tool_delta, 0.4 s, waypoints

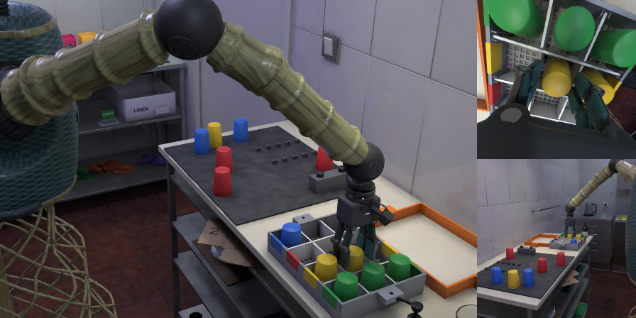R 271 765 1094, 0 100 0, -89 0 -46, 56. Base. Camera 841, 0 44 90, 100 -1 0

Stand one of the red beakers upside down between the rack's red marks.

R476504457500500498500 B500500500
